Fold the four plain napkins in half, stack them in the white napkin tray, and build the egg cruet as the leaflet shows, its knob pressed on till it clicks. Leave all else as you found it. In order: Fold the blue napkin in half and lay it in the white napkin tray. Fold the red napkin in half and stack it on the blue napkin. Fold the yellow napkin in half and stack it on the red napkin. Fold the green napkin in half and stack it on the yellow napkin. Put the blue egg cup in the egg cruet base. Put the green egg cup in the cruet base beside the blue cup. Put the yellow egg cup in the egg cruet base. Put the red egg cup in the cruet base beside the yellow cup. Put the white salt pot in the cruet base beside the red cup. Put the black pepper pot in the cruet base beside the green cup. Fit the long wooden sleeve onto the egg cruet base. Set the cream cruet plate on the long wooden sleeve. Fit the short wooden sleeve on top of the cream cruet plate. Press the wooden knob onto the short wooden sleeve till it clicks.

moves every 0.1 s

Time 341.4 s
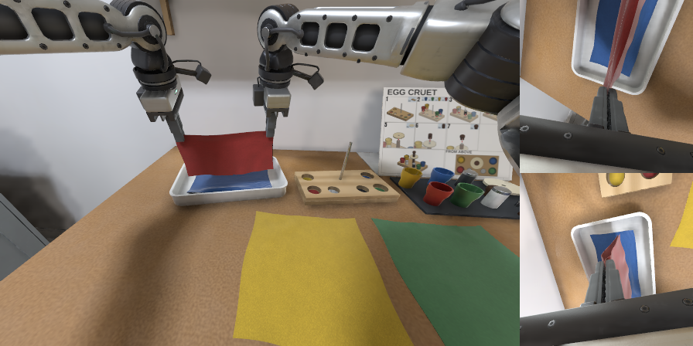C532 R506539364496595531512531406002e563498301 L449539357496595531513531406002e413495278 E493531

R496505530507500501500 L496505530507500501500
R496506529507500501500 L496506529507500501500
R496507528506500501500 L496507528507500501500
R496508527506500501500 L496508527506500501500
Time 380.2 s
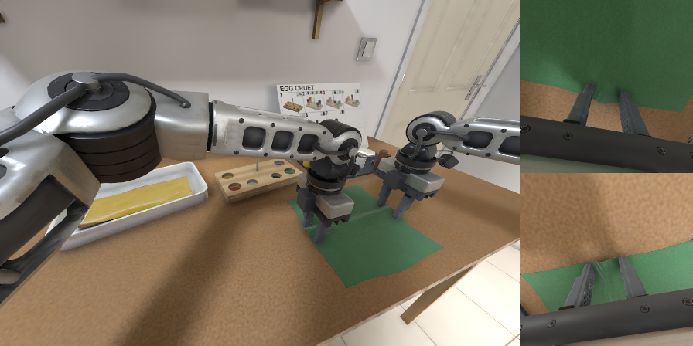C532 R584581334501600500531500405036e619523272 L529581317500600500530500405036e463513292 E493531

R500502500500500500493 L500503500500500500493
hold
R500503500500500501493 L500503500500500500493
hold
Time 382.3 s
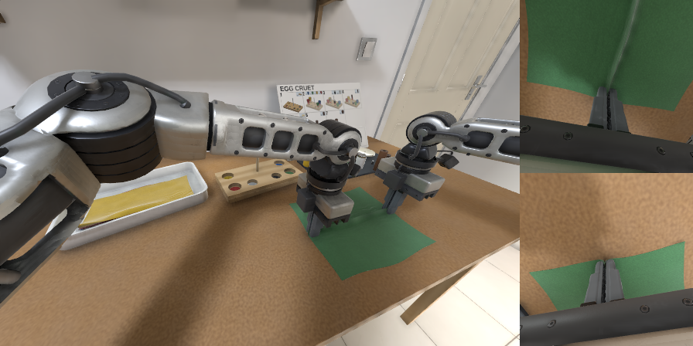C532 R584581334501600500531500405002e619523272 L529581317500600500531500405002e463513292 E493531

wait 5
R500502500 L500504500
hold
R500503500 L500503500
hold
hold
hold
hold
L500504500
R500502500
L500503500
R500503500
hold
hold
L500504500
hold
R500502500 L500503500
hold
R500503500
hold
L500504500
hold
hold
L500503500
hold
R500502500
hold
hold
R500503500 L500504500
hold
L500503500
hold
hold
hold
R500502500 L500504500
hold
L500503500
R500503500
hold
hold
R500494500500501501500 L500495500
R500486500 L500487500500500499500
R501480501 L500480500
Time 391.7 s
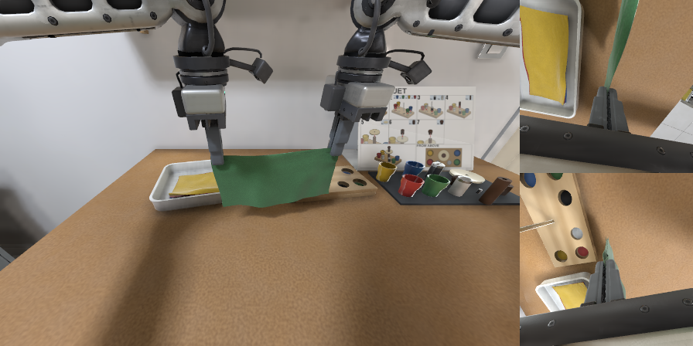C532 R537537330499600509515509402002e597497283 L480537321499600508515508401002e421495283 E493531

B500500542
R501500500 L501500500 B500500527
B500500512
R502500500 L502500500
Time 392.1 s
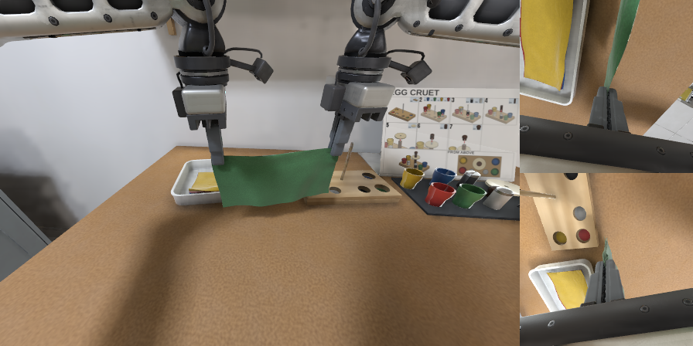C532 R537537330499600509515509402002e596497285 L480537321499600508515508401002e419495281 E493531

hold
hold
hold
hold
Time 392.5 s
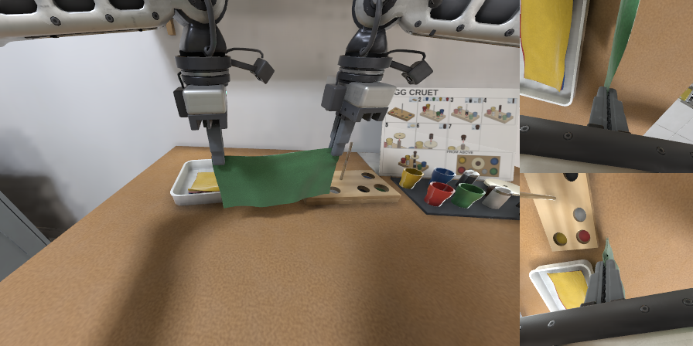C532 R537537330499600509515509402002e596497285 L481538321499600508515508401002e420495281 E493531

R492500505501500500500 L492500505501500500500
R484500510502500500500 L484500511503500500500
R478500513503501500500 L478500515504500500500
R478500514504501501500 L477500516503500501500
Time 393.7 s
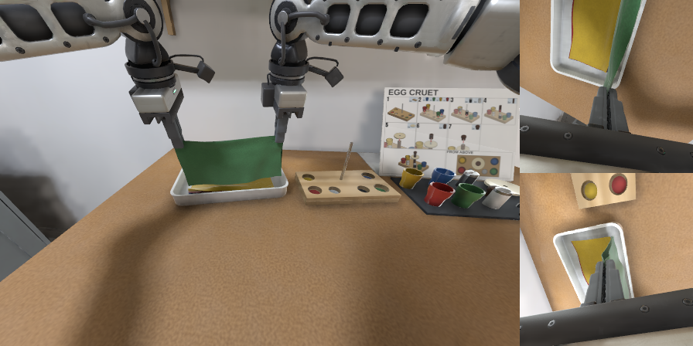C532 R510538350497597524512525404002e572495297 L453538343496597525513525404002e407500278 E493531

R489501526505500501500e483501505 L488501526505500500500
R491502528506500501500 L491501527505500500500
R494503529506500501500 L494502529505500501500
R496503529506500501500 L495503529506500501500
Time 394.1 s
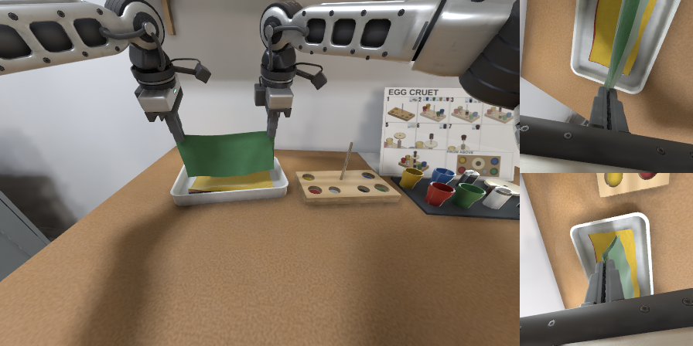C532 R507539362496595532512532406002e565496299 L450539355496595532512532406002e409502281 E493531

R496503528505500500500 L496504529506500501500
R496504527505500500500 L496504528506500501500
R497505527506500501500 L497505527506500501500
R497506526506500501500 L497506526506500501500
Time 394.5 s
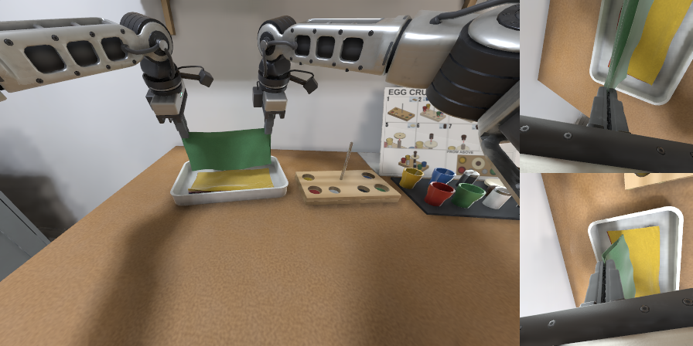C532 R505540372495592538512538408002e560500302 L448540366495592538512539409002e414505285 E493531

R497507526506500501500 L497506525505500501500
R497507525505500501500 L496507524505500501500
R497506523505500500500 L497506523505500501500
R497505521505500500500 L497506522505500500500
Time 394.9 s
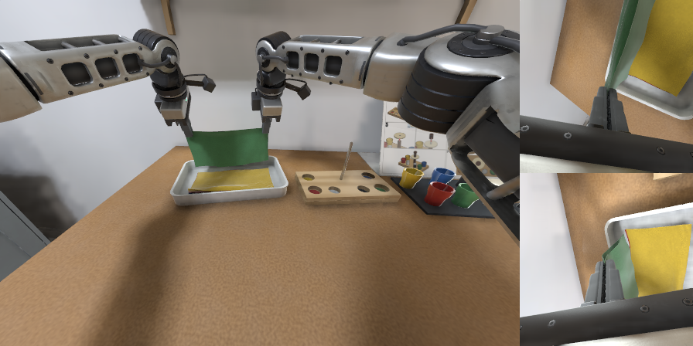C532 R504543384494589546511546412002e554504305 L447543377494589545511546412002e418508288 E493531

R498505519505500501500 L498505520505500500500
R498505517504500501500 L498504517504500501500
R499503510 L499503510
L499501503501500500500
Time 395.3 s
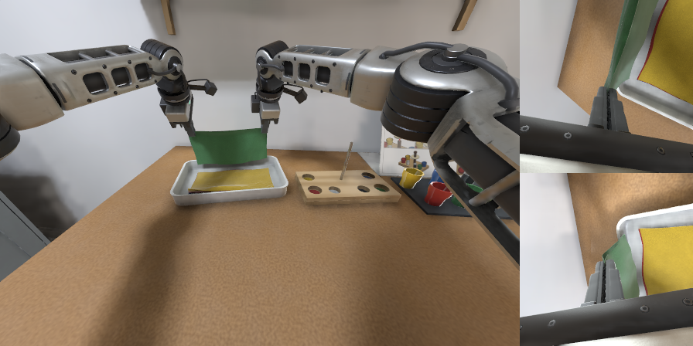C532 R503545390494587549511550414002e550508306 L446545383493587549511550414002e422511291 E493531

hold
R500500500
hold
hold
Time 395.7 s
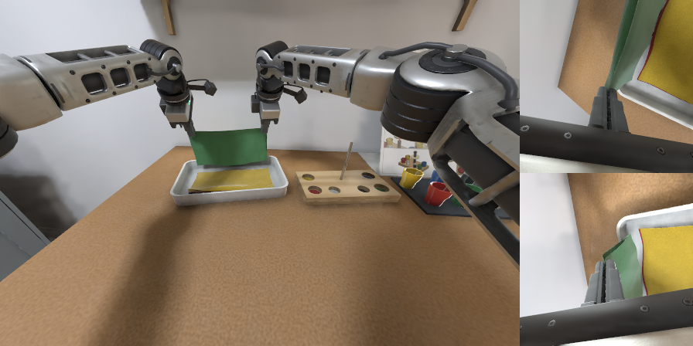C532 R503545390494587549511550414002e550508306 L446545383494587550511550414002e422511290 E493531

hold
hold
hold
hold
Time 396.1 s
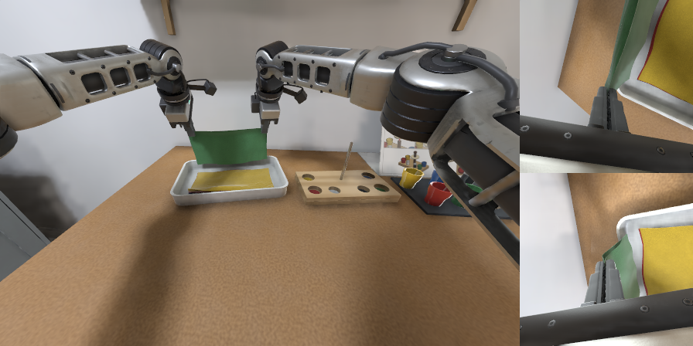C532 R503545390494587549511550414002e550508306 L446545383494587550511550414002e422511290 E493531

hold
hold
hold
hold
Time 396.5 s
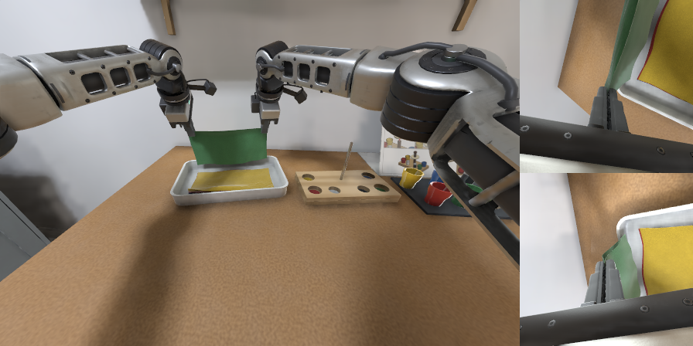C532 R503545390494587549511550414002e550508306 L446545383494587550511550414002e422511290 E493531

hold
hold
hold
hold
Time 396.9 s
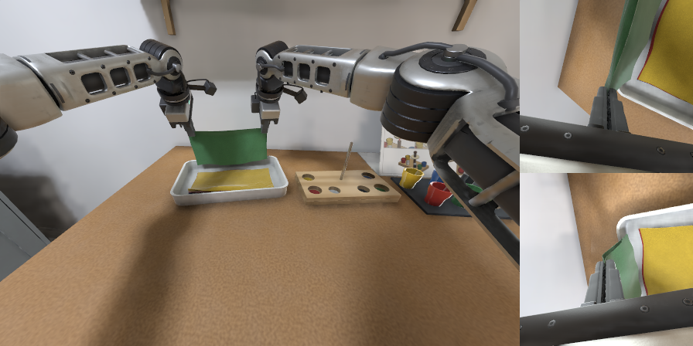C532 R503545390494587549511550414002e550508306 L446545383494587550511550414002e422511290 E493531

hold
hold
hold
hold
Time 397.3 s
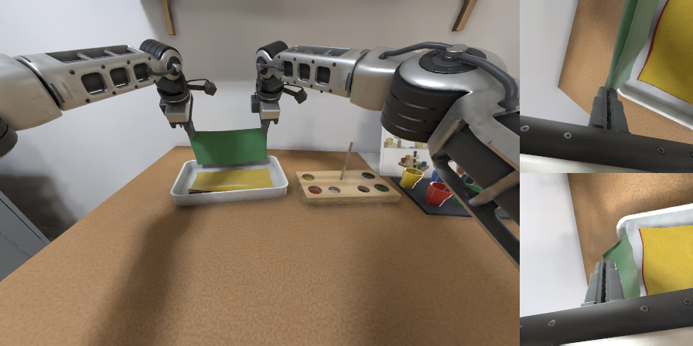C532 R503545390494587549511550414002e550508306 L446545383494587550511550414002e422511290 E493531

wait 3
L500501500
R500503498 L500504498
R501507496 L500507496
R501510495 L501510495e493498497
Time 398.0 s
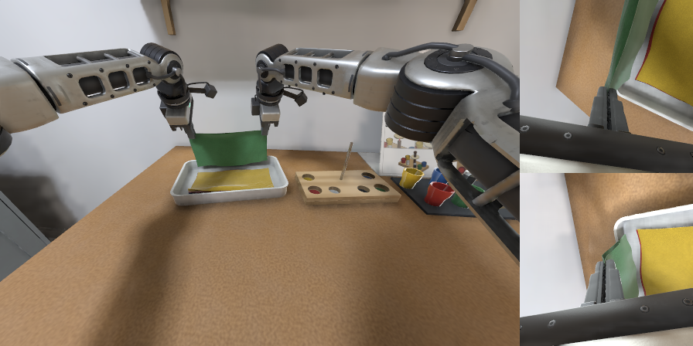C532 R503547389494587549511550414002e551508306 L446547382494587550511550414002e420511290 E493531

R501511494 L501511493
R501512492 L502511491
R502512490 L501511490
R502511489 L501511489
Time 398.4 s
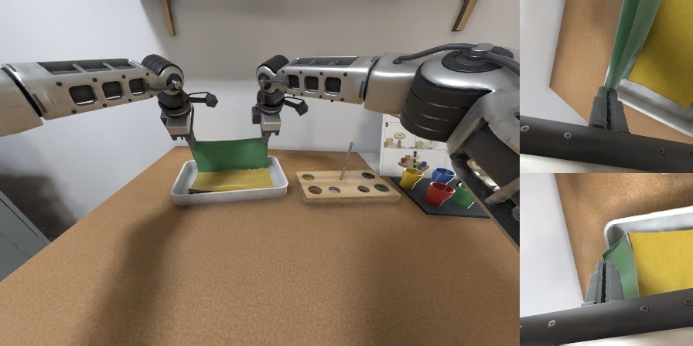C532 R504552385494587550511550414002e557508306 L447552378494587550511550414002e416511288 E493531

R502511488 L501511489
R501510488 L502511488
R502510489e509495497 L502510488
R502510488 L502510488
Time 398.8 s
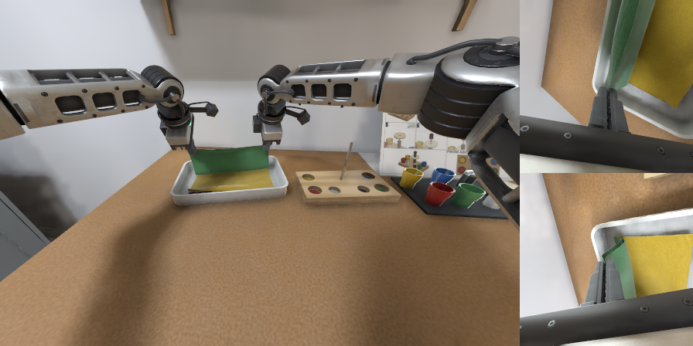C532 R504557380494587550511550414002e561506305 L448557373494586550511550414002e411511286 E493531

R501510487 L501510488
R501510488 L501510488
R501510488 L501510488
R502510488 L502510488
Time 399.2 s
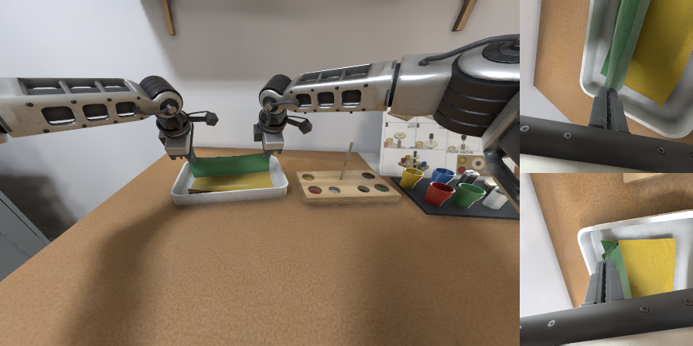C532 R505561375494587550511550414002e565505304 L448561368494586550511550414002e407512284 E493531

R502510488 L502511488
R502510488 L502511488
R501510488 L501510488
R501510488 L501510488
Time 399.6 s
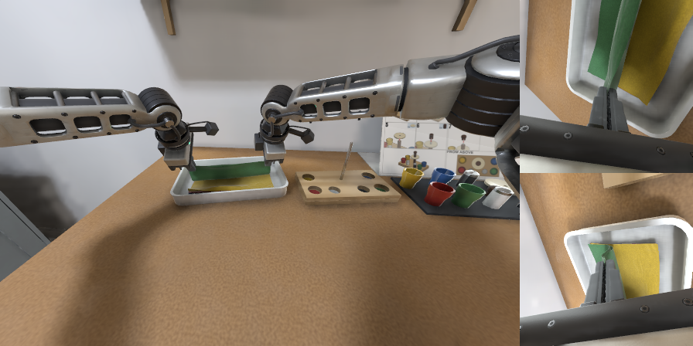C532 R506565370494587549511550414002e568505303 L449565363494586550511550414002e404512282 E493531

R502511488 L501510488
R502511488 L502511488
R501510488 L502510488
R501509489 L502510488
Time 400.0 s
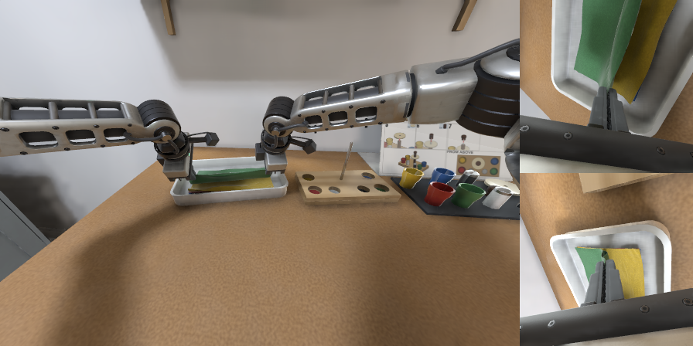C532 R506570364494587549511550414002e571505303 L450570357494586550511550414002e401513281 E493531

R502509489 L501509489
R502508491 L501508491
R501506492 L501506492
R500504496
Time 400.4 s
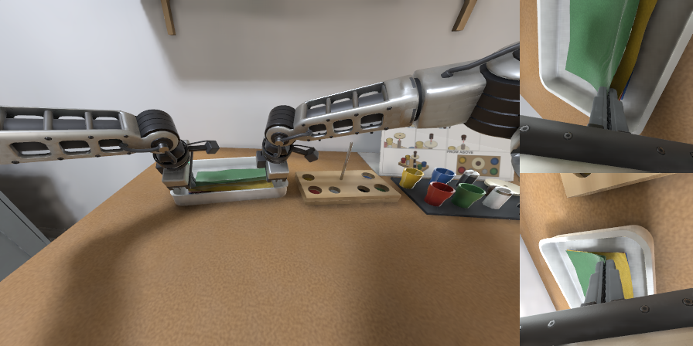C532 R507573361494587549511550414002e572505302 L450573354494586550511550414002e400514280 E493531

L500501498
hold
hold
R500500499500500500516 L500500500500501500516
hold
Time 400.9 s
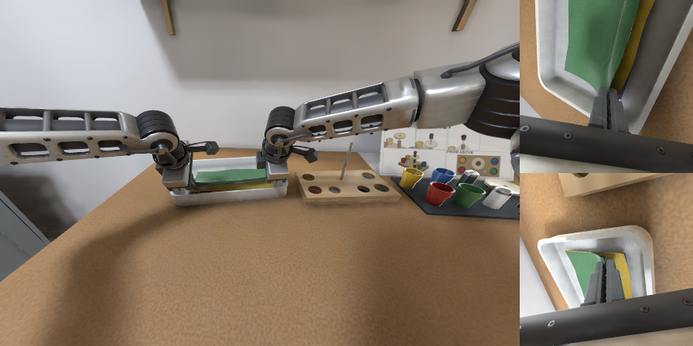C532 R507573361494587549511550414016e572505303 L450573353494586550511550414007e399514280 E493531

hold
hold
R500499500
R500497499 L500498499
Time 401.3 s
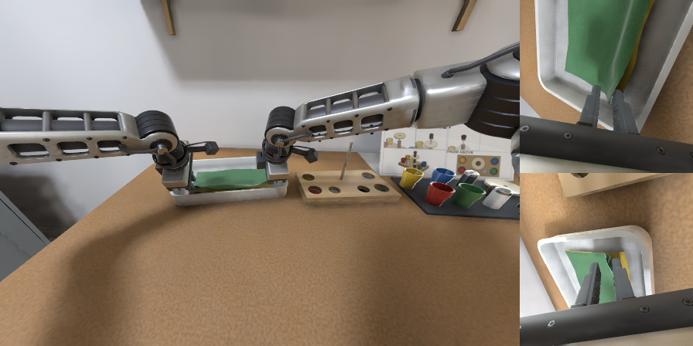C532 R507573360494587549511550414018e572505302 L450573353494587550510550414018e399514280 E493531

R500495497 L500495497
R501492495 L500491495
R501489494 L501488494
R501486492 L502486492
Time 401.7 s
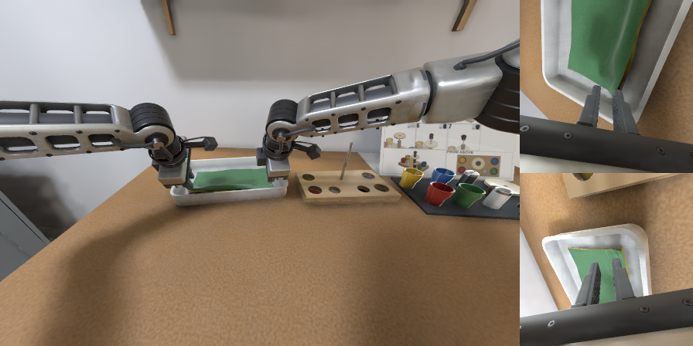C532 R507569358494587550511550414018e574504301 L450569351494586550510550414018e398513278 E493531

R501484491 L501485491
R501483490 L501483491
R501483490e503488492 L501482490
R502482490 L502482490
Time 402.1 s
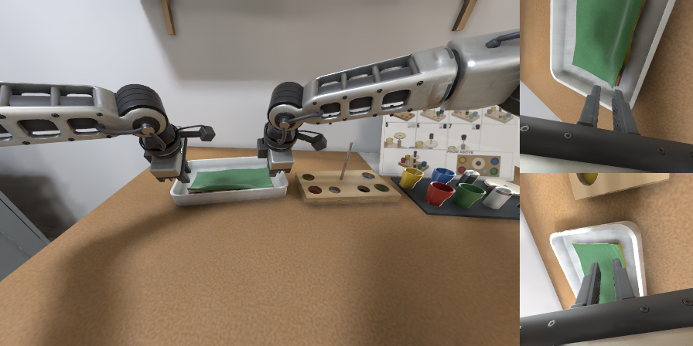C532 R508561354494587550511550414018e575499298 L451561347494586550510550414018e397510276 E493531

R501483490 L502483490e500489494
R501490494 L501489494
R500496498
hold
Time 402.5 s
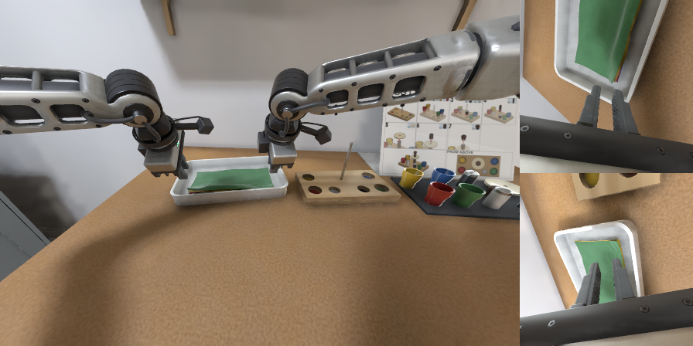C532 R508558352494587550511550414018e577497296 L451558345494586550510550414018e397507274 E493531

hold
hold
R500496500e499496500 L500497500e501496501
R500490500e500489500 L500490500e501489500
R500482500e500482500 L500482500e500482500
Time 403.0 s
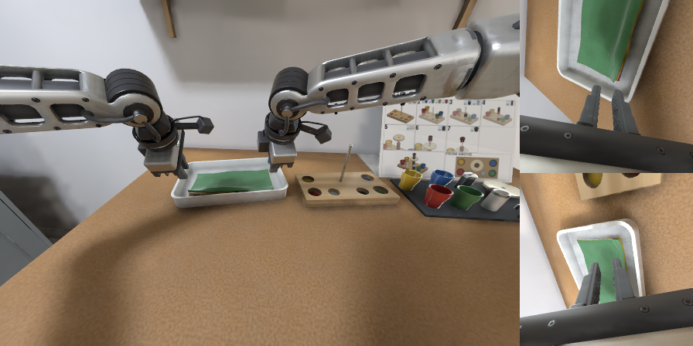C532 R508557352494587549511550414018e577498296 L451557345494586550510550414018e397507274 E493532

R500476500e500478500 L500476500e500478500
R500473500e500477499 L500473500e501476500
R500476500e500478499 L500476500e501478500
R500479500e500480500 L500479500e500480500
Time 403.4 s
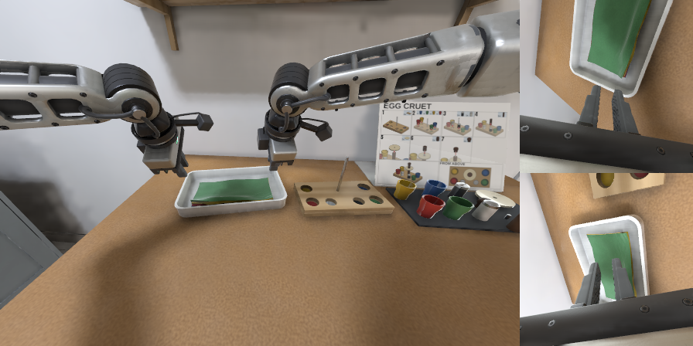C532 R508556352494587549511550414018e577497296 L451556345494587550510550414018e397507274 E493531

R500481501e500480501 L500481500e500480501
R501478501e500478500 L500478500e500478500
R501478500e500478500 L500478500e500478500
R500479500e500479500 L500479500e500479500
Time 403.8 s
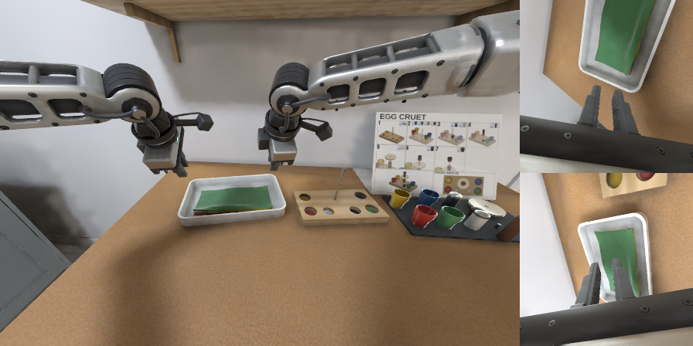C532 R508556352494587549511550414018e577498296 L451556345494586550510550414018e397507274 E493531

R500480500e499480500 L500480500e500480500
R500483500e499481501 L500483500e500481500
R500488500e499483502 L500488500e500483501
R500495500 L500495500
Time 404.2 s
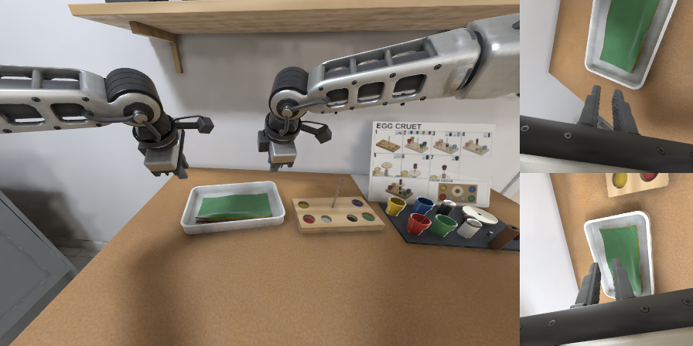C532 R508558352494587550511550414018e577498296 L451558345494586550510550414018e397507274 E493531

hold
hold
hold
hold
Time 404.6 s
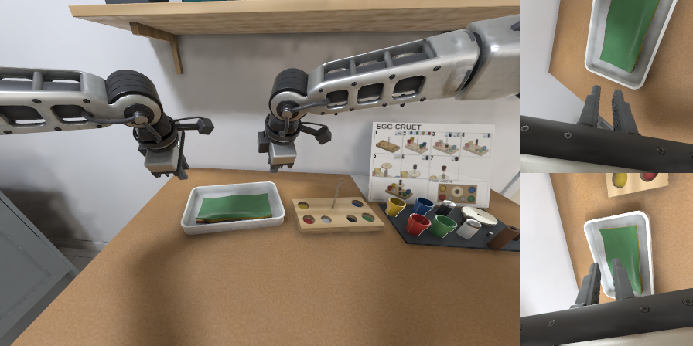C532 R508558352494587549511550414018e577497296 L451558345494586550510550414018e397507274 E493531

hold
B499500504
B499500511
B498500520
R499500500 L499500500 B497500528
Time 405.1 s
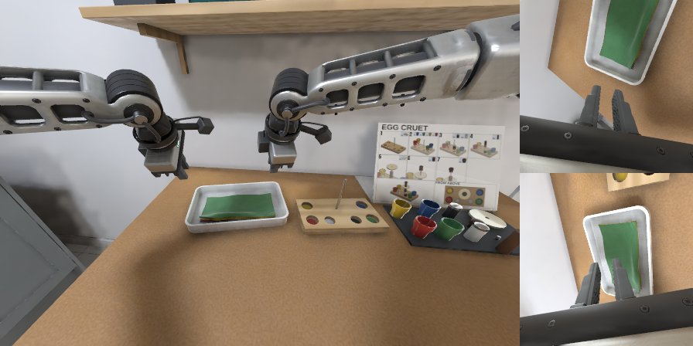C532 R508558352494587549511550414018e577497296 L451558345494586550510550414018e397507274 E493531

B496500535
L499500499 B495500542
R499500500 L499500500500499500500 B494500549
B494499555
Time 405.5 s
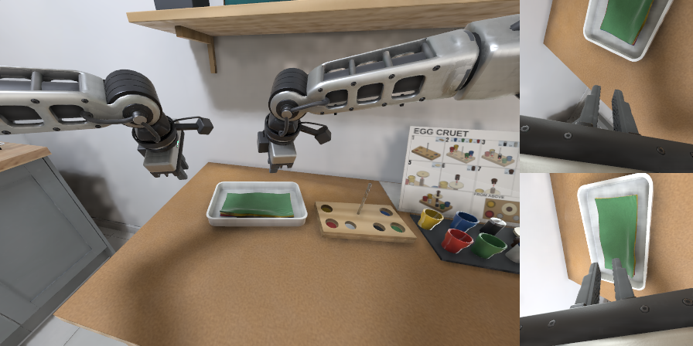C532 R508558352494587549511550414018e576497296 L451558345494586550511550414018e397507274 E493531

B493499561
R500500500 B493500566
L500500499 B492500571
L499500499 B492499575
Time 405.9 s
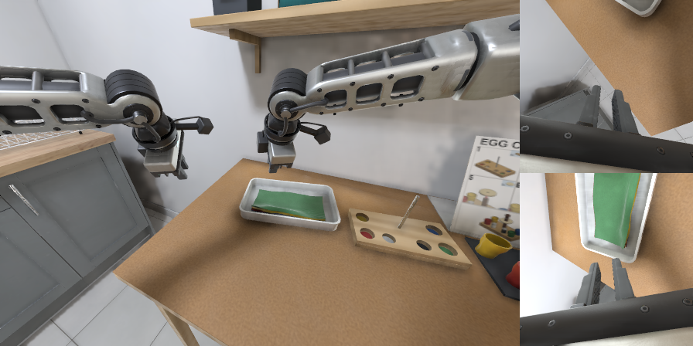C532 R508558352494587549511550414018e576497297 L451558345494586550511550414018e397507274 E493531

B491499578
R500499500 B491499581
B491500583
R499500500 B491500584
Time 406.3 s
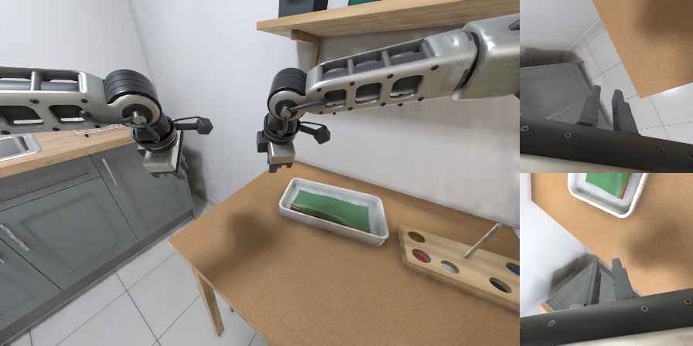C532 R507558352494587549511550414018e576497297 L451558345494586550511550414018e397507274 E493531

B490499584
B490499584
B490499584
B491499582
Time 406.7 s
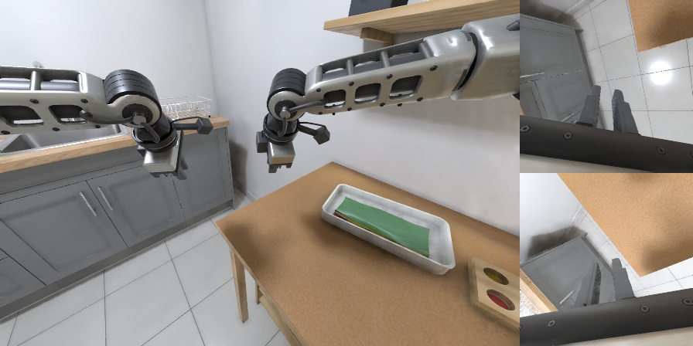C532 R507558352494587549511550414018e576497297 L451558345494586550511550414018e397507274 E493531

B491499579
B492500576
B492500572
B492499568
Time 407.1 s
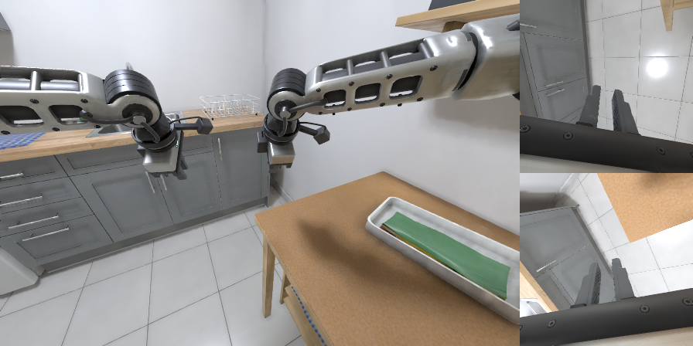C532 R507558352494587549511550414018e574497298 L451558345494586550511550414018e395507271 E493531

B493499563
B494500557
R501500500 B495500550
B495500544
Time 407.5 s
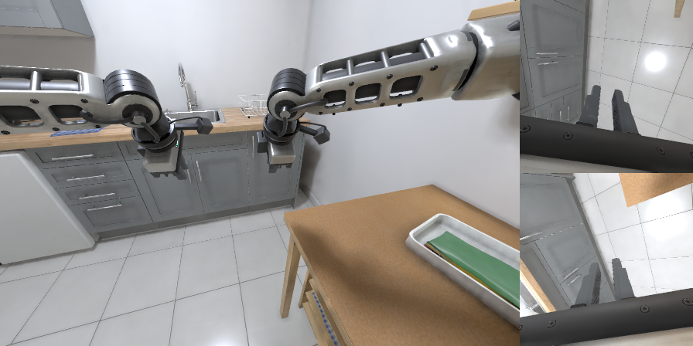C532 R508558352494587549511550414018e576497297 L451558345494586550511550414018e397507274 E493531

B496500537
L501500500 B496500530
L501500501 B497500522
R501500500 B498500514
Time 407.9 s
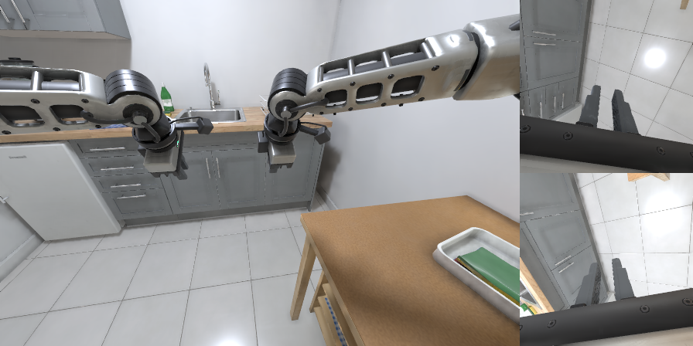C532 R508558352494587549511550414018e576497297 L451558345494586550511550414018e397507274 E493531

R502500500 B499500506
L501500501 B495500498
L501500500 B486500490
B473500481
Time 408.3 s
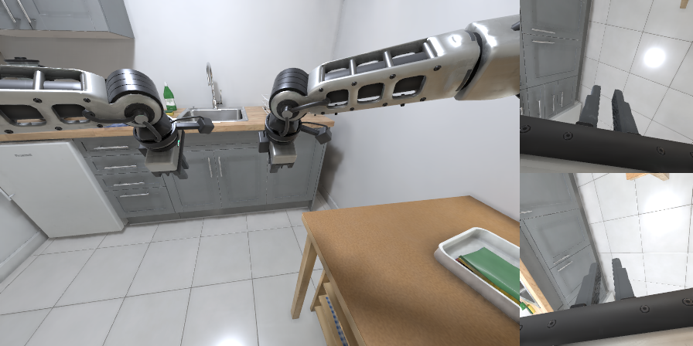C532 R508558352494587549511550414018e577497296 L451558345494587550511550414018e397506274 E493532

L500499498500501500500 B461501473
L501499499 B451501467
B443502462
R501499499 B438502457
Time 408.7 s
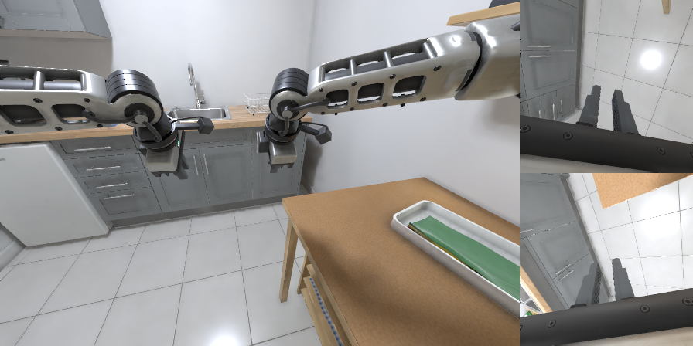C532 R508558352494587549511550414018e577497296 L451558345494587549510550414018e397507274 E493532

L501499499 B435503455
B435503455
B437503456
B442502459
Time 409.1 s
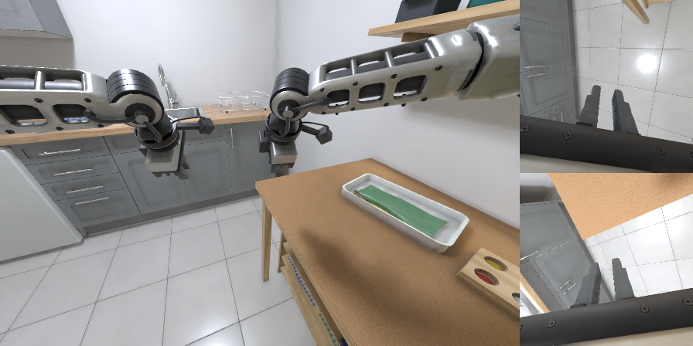C532 R508558352494587550511550414018e577497297 L452558345494587550510550414018e397507275 E493531

B449502464
B457501471
R499501501 B468501478
R499501501 L499501501 B480500486
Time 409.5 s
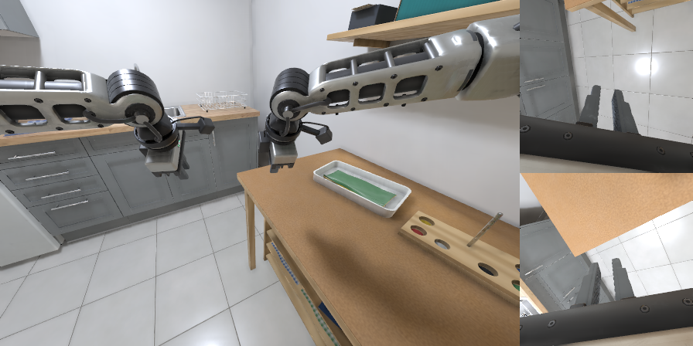C532 R508557352494587550511550414018e577497297 L452558345494586550510550414018e397507275 E493531

L498501501 B493500493
B503500490
R499501501 B512500476
R501501501 L501501501 B518499459
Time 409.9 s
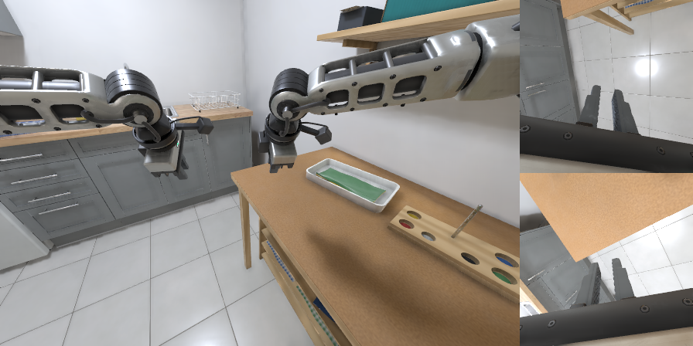C532 R508558352494587550511550414018e577497297 L451558345494587550510550414018e397507274 E493531

L502500502 B524499445
L502500501 B527499436
B529498432
B529498433
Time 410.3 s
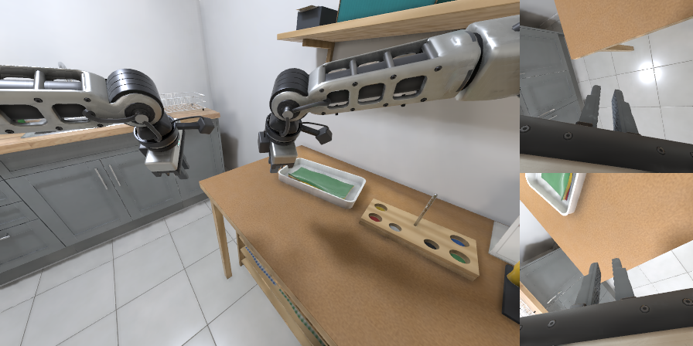C532 R508558352494587549511550414018e577497296 L452558345494587550510550414018e397507274 E493531

L501500500 B527498439
B522499450
B515499465
L499499499 B507500482
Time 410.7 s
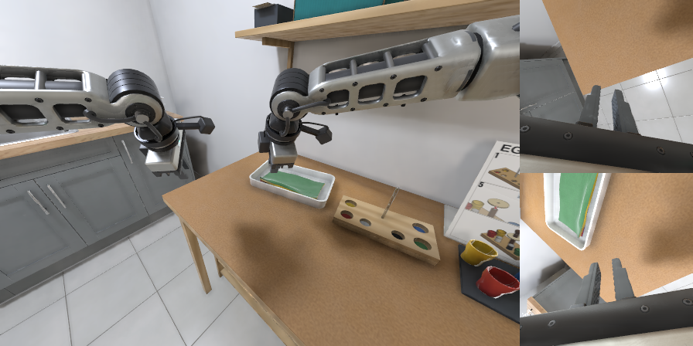C532 R508558352493587549511550414018e577497296 L452558345494587549510550414018e397507274 E493532

R499499499 B502500494
R498499499 L498499499
B501500498
B502500496
